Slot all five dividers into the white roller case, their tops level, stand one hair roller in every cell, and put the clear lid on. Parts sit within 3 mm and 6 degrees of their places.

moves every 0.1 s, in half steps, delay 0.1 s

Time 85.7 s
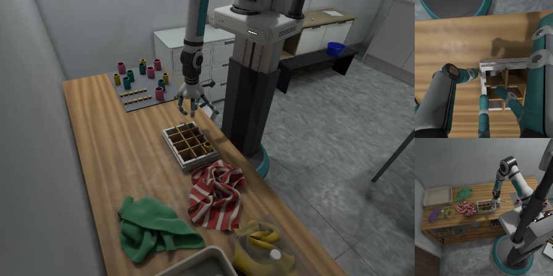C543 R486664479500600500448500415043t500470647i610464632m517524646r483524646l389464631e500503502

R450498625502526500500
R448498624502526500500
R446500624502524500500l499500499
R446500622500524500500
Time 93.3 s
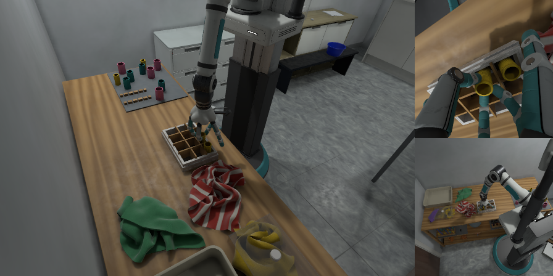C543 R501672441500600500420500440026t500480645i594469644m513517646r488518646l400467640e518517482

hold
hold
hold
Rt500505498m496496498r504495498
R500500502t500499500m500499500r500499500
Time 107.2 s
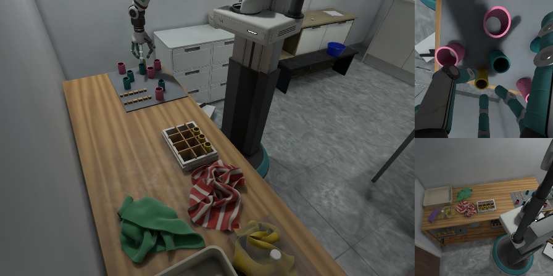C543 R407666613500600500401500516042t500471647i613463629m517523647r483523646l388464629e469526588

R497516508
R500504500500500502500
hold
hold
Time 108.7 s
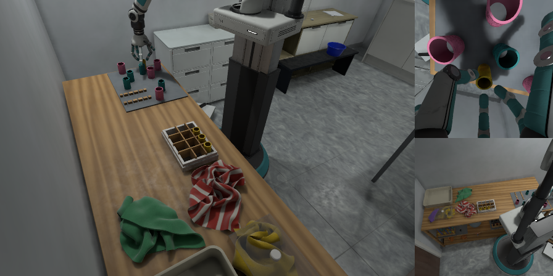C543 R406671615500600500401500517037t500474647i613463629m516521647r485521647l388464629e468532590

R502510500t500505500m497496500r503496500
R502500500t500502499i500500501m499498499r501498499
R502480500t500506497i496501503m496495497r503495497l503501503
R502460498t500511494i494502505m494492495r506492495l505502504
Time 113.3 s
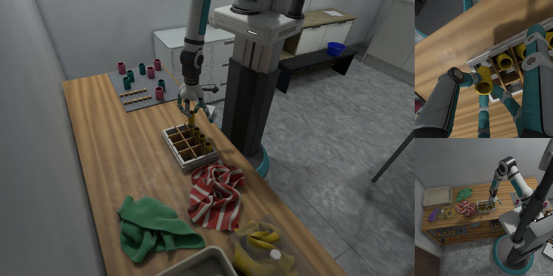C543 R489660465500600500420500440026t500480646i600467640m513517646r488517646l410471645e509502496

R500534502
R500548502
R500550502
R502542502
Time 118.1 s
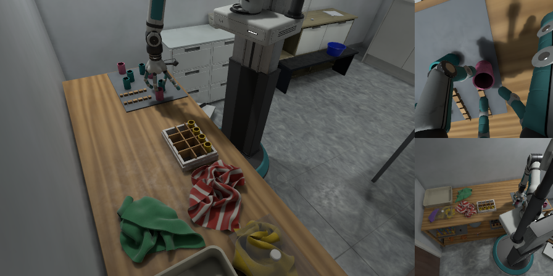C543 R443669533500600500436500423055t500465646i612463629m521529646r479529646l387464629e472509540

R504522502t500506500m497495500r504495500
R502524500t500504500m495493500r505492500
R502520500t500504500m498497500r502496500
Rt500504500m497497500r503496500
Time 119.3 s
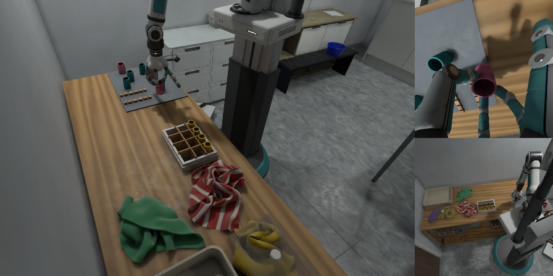C543 R447658520500600500438500421038t500473645i605466636m516522646r485521646l395466636e482499531

R551486371500490500500i495501503l506502504
R553496370498488500500i497501502l506502504
R553498370498488500500i495502503l507502504
R553500370498488498500i495502503l507502504
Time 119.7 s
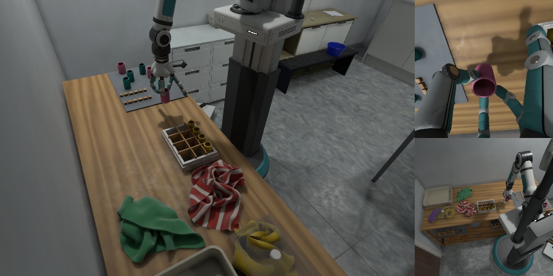C543 R457655496499600501444500417038t500473645i599468640m516522646r485521646l401468640e490498518

R553500370498488498500
R551500369498490500500i497501502l505502502
R551498369498490500500
R551498369498488500500
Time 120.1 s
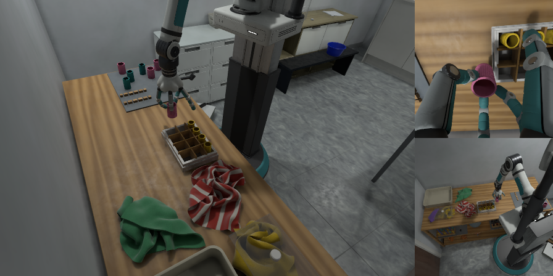C543 R469655464500600501452501413038t500473645i594470643m516521646r485521646l410471644e502504500

R551498369498488500500
R551498371498490498500
R548500375498492498500
R542504393498494500500
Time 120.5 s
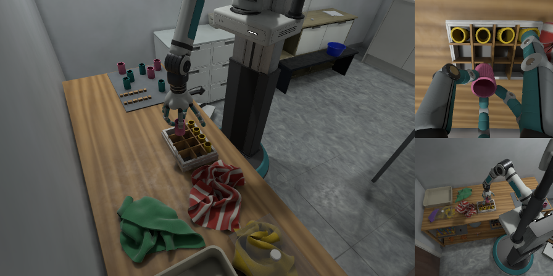C543 R479655439500600501458501409038t500473645i593470644m516521646r485521646l411471645e509510490

R535508414498496500500
R523516445
R512524473
R503516494
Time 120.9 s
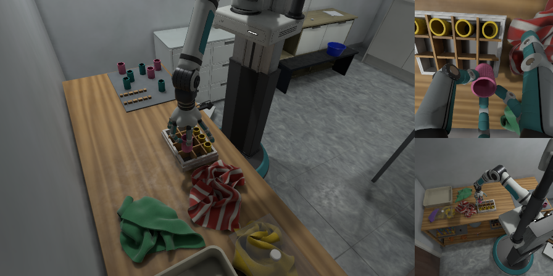C543 R487658419500600501461501408038t500473645i593470644m516521646r485521646l411471645e514521482

R500504502i501500499m493493497r505491496
hold
Ri500500499m493493496
Ri498500501
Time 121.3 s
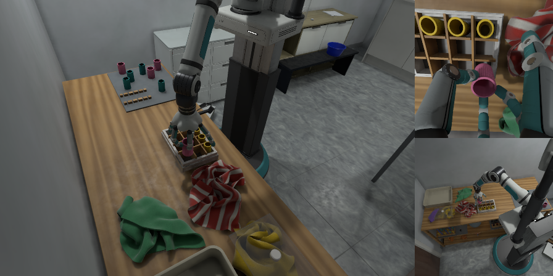C543 R487660418500600500461500408038t500473645i593470644m516522646r484521646l411471645e514522481

Ri497501501
Ri496501502
R498496504
hold
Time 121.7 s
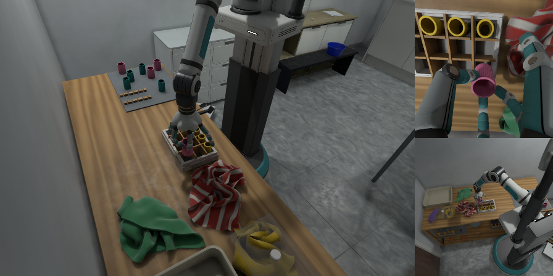C543 R487660418500600500461500408037t500473645i590471645m515522646r484521646l411471645e514522481

R499498504
hold
hold
R500514502
R500534502
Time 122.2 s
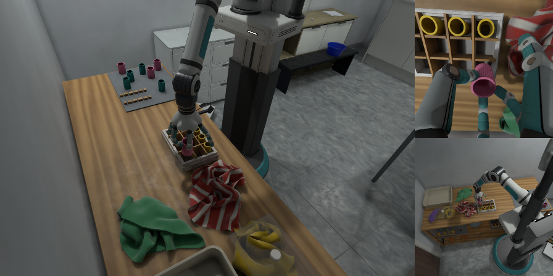C543 R487661418500600500461500408037t500473645i589471645m515522646r484521646l411471645e514523481

R500548502
R500550502
R500542502
R501528504
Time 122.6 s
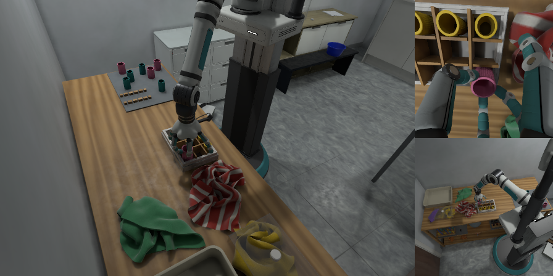C543 R487671418500600501461501408037t500473645i589471646m515522646r484521646l411471645e513529479

R501512504
hold
R500498502
hold
Rt500508497m496494497r505493497
R500498502t500503499m499498499r502498499
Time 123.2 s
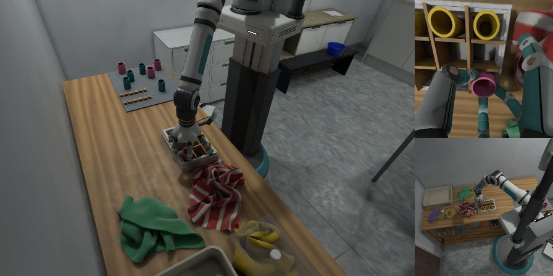C543 R487674418500600500461500408037t500473645i589471646m515522646r484521646l411471645e513532478

R500500502t500499500m500501500r500501500
Rm500501500
R499500504m500501500r499501500
Rt500499500
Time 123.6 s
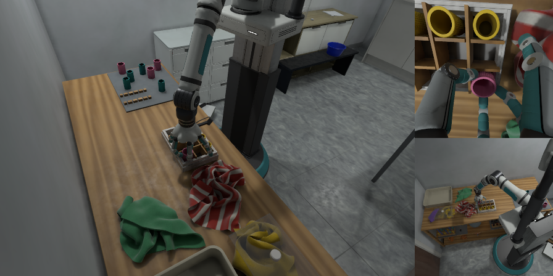C543 R487674418500600500461500408041t500471646i589471646m516523646r483522646l411471645e513533478

R500498502t500497500i502499499m502503500r498503500l498499499
R500496502t500494500i509497495m504506500r496505500l491497495
R500490502i513496492m504505500r497505500l487496493
R499476504i515495490r498504500l483495490
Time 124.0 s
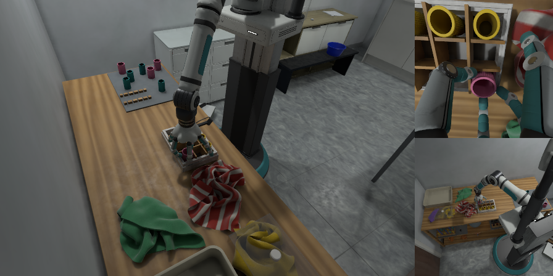C543 R487674418500600500461500408049t500466646i594470643m519527646r480525646l406469642e513533478

R499460508i513496491l486496491
R493456525i509497493l491497492
R481460550t500500501i507498495l495498495
R469474583500502500500i505498496
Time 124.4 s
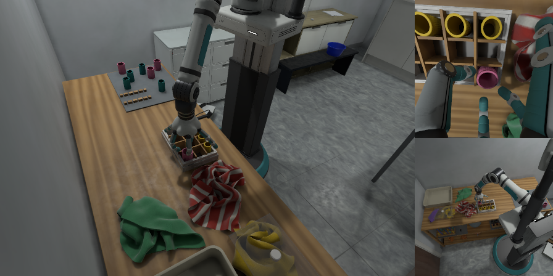C543 R485666423500600500461500408054t500465646i610465632m521529646r479528646l390464631e512523482

R460488608500504500500
R454496625500508500500
R451498631500510500500
R451498633500512500500
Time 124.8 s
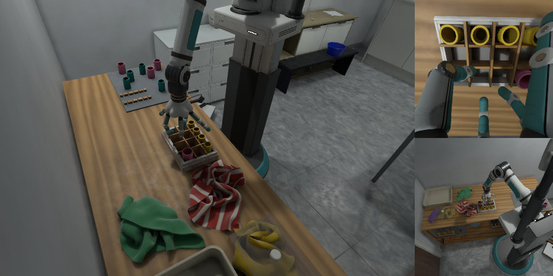C543 R477664445500600499457499410054t500465647i613463629m521529646r479528646l388464630e506515489

R451498633502514500500
R450498635502514500500
R450500635502514500500
R449498632500514500500
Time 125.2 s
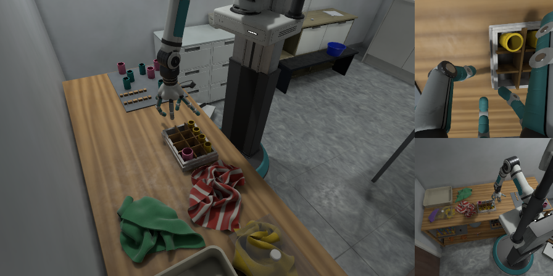C543 R465664477500600500447500415054t500465647i613463629m521529646r479528646l388464630e493507505

R451498633500512500500
R450498635502512500500
R450500635502514500500
R451500633502514502500
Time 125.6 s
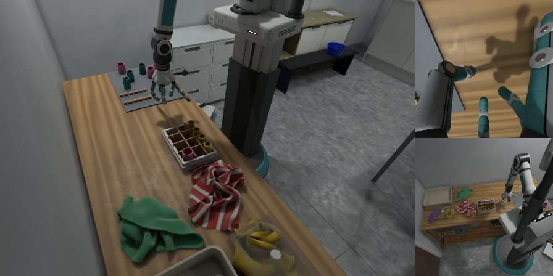C543 R455664502501600499440500420054t500465647i613463629m521529646r479528646l388464630e485505517

R451500633502514502500
R449498632502514500500
R449498632502514500500
R451498633502514500500
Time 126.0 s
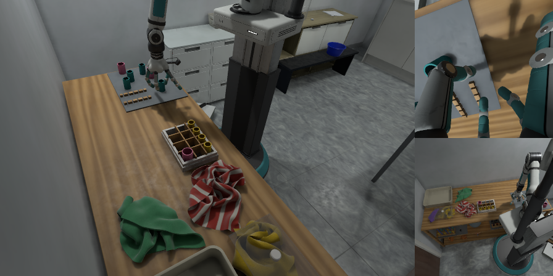C543 R444664530500600499432500427054t500465647i613463629m521529646r479528646l388464630e476505536

R451500633502514500500
R449500632502514500500
R449498631502512500500
R449498631502510502500
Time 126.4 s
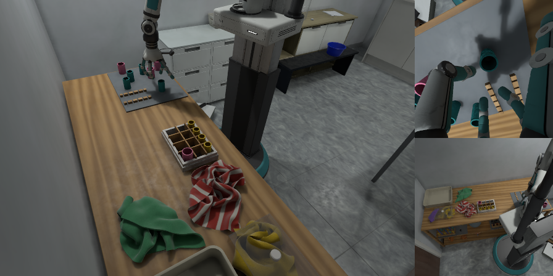C543 R434664559500600499425500434054t500465647i613463629m521529646r479528646l388464630e472507556

R451500627502508502500
R459504612502506500500
R466508590
R479518556
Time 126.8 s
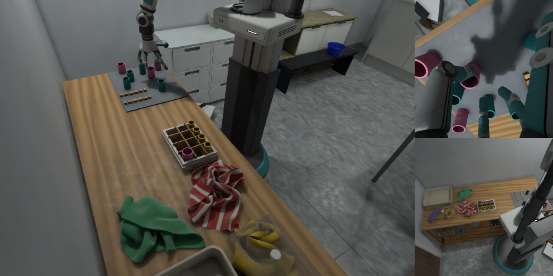C543 R423666586500600499422500438054t500465647i613463629m521529646r479528646l388464630e470513576

R490524527
R499516508
R502504502
hold
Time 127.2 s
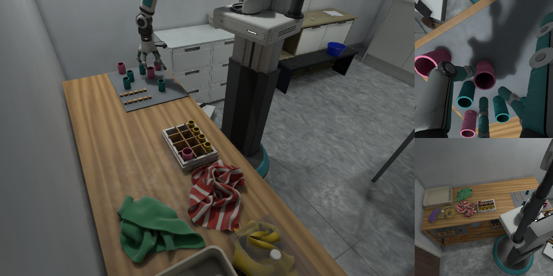C543 R422669590500600500422500438054t500465647i613463629m521529646r479528646l388464630e469517578

hold
hold
R502498498
R504498497
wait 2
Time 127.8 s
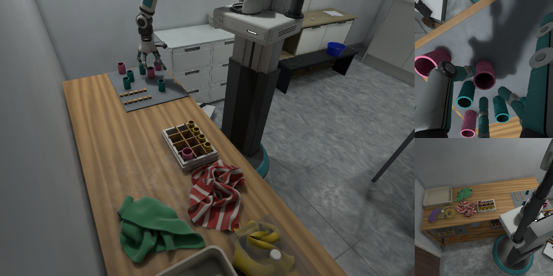C543 R422669590500600500422500438054t500465647i613463629m521529646r479528646l388464630e469517578

hold
R504510499t500502500r501499501
R504520499t500506500m498497501r503497501
R502522498m496494501r503496500
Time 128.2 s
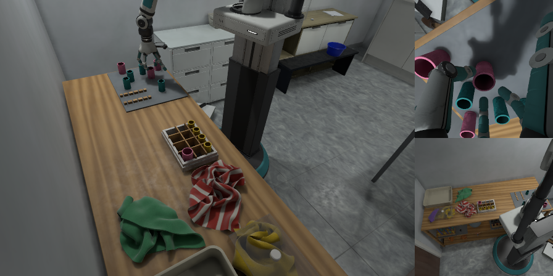C543 R422671590500600500422500438053t500466647i613463629m521529646r479528647l388464630e469518578

R500518500t500506500r504495500
R502510500t500505500m497495500r504495500
R504500501t500502499m499498499r501498499
R504480499t500506497i499501501m496495497r503496497l501500501
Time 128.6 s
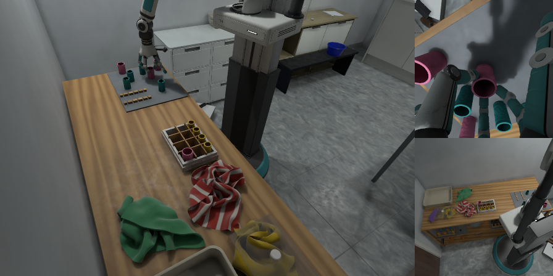C543 R422674590500600500422500438040t500473647i613463629m517523647r483523647l388464630e467521578

R505460495t500510495i496502504m494492496r505493496l505501504
R509440481t500513494i493502506m493490495r507491495l506502505
R515430464500502500500l506502505
R525434435i494502505l506502505
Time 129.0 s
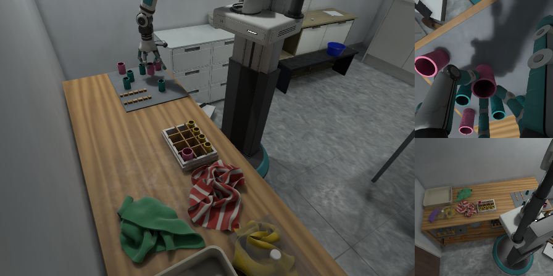C543 R423665587500600500421500438037t500474646i608465634m516522646r484522646l393465633e470514576

R536448412i494502505l506502505
R542468391498502500500i494502505l506502504
R546484381498504500500i496501503l506502504
R548494375500506500500l506502504
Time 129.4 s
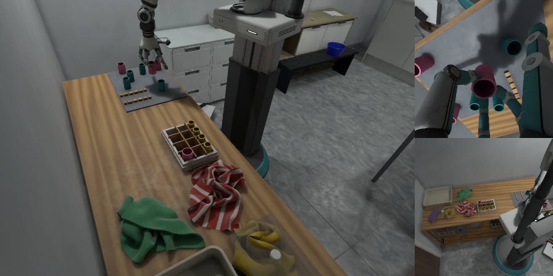C543 R430656567500600500420500439037t500474646i601467639m516522646r484522646l400467639e475502565

R548498375l507502504
R548498375498504500500l507502504
R550498375498504500500
R548498377498504500500r506492496l504502502
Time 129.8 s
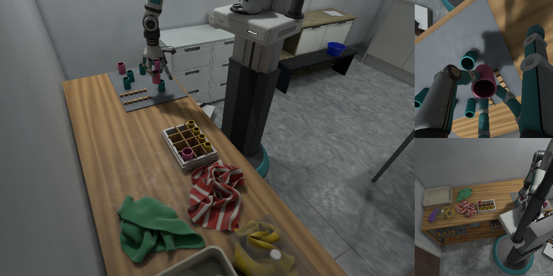C543 R440655540499600501418500442037t500474646i600467640m516522646r484522646l407470644e478499548

R548498377498504500500
R548498375498506500500
R548498375
R546498375498504498500
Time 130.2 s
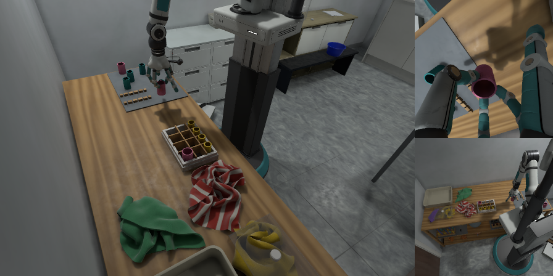C543 R450655513499600501416500445037t500474646i600467640m516522646r484522646l410471645e484498530

R546500377498506498500
R546500375
R548498375498504500500
R546498375498504500500
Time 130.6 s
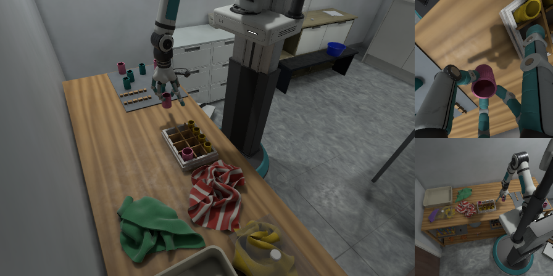C543 R460655486500600501415500448037t500474646i600467640m516522646r484522646l410471645e492499514

R544498377498504500500
R546498377498504500500
R546498377498504500500
R546498379498504500500
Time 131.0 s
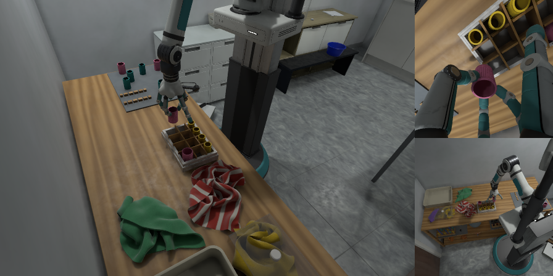C543 R471655458499600501413500451037t500474646i600467640m516522646r484522646l410471645e501504500

R543500385
R537504402
R530510423
R518518452
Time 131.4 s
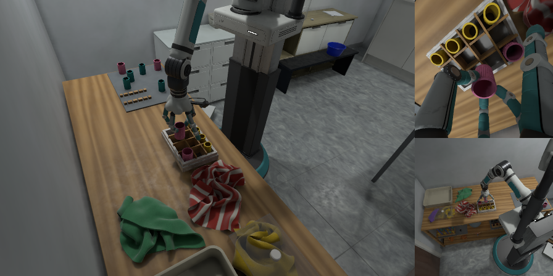C543 R479656435499600501412500452037t500474646i600467640m516522646r484522646l410471645e509511490

R509522479
R503514494
R500504500498502500500m492491495l501500500
hold
